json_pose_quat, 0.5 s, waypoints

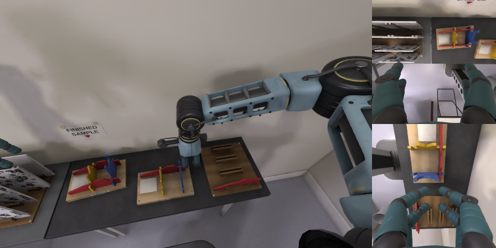R 398 -68 151, 3 0 -100, 100 1 3, 17, tips 19 -16 131, 19 17 131, -19 17 131, -19 -17 131. L 381 423 316, 0 0 -100, 0 -100 0, 112, tips 19 66 131, 19 -66 131, -19 -66 131, -19 66 131. Base. Head -10 48. Camera 131 -12 630, 66 -12 -74, -17 -99 0
{"right": {"position": [0.398, -0.068, 0.151], "rotation": [0.012, 0.703, 0.711, 0.011], "gripper": 0.017, "thumb": [0.019, -0.016, 0.131], "index": [0.019, 0.017, 0.131], "middle": [-0.019, 0.017, 0.131], "ring": [-0.019, -0.017, 0.131]}, "left": {"position": [0.381, 0.423, 0.316], "rotation": [0.001, 1.000, 0.000, -0.001], "gripper": 0.112, "thumb": [0.019, 0.066, 0.131], "index": [0.019, -0.066, 0.131], "middle": [-0.019, -0.066, 0.131], "ring": [-0.019, 0.066, 0.131]}, "base": [0.000, 0.000, 0.000], "head": [-0.173, 0.836]}

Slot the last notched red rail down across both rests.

{"right": {"position": [0.333, -0.255, 0.104], "rotation": [0.001, 0.705, 0.709, 0.003]}, "left": {"rotation": [0.000, 1.000, 0.000, 0.000]}}
